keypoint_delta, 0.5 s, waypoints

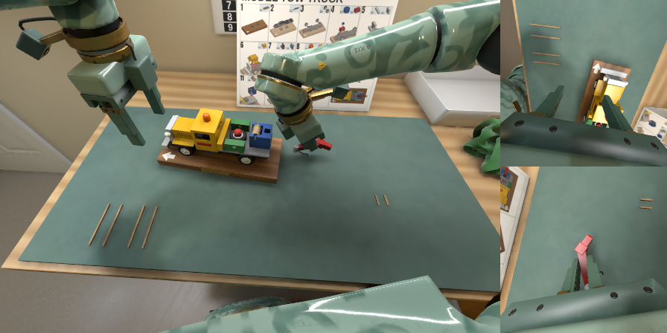R 147 373 332, 46 88 12, 29 -3 -96, 14. L -182 251 272, 1 100 0, 18 0 98, 70. Base. Head -10 55. Camera 434, 0 82 57, 100 0 0

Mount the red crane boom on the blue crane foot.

R510393532432527415437519449 L500500500 B500500500
